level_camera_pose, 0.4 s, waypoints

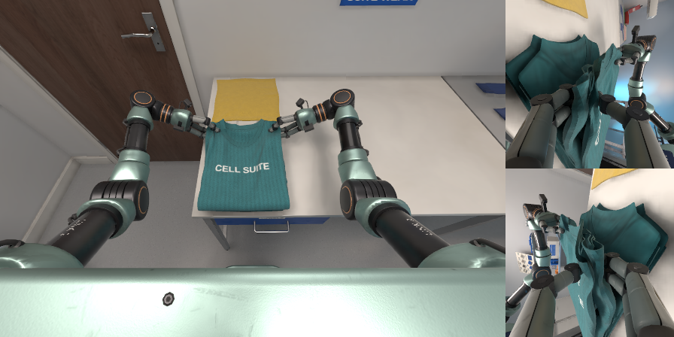R 72 511 473, -90 43 -8, 40 89 23, 5, tips 0 -10 143, 12 12 145, -12 12 146. L -132 510 472, 90 43 -6, 40 -89 -23, 6, tips 0 11 143, 12 -13 146, -12 -12 146. Base. Head 0 58. Camera 1409, 0 85 53, 100 0 0
R518628368410543492540589523005t500500500i500500500m500500500 L467628368590543494540411477006t500500500i500500500m500500500 B500500500 E500500

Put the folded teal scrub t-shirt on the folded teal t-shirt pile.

R518632372411545491543589513001t500512494i500489496m500488495 L467632371589545492543411488000t500486493i500513495m500512495
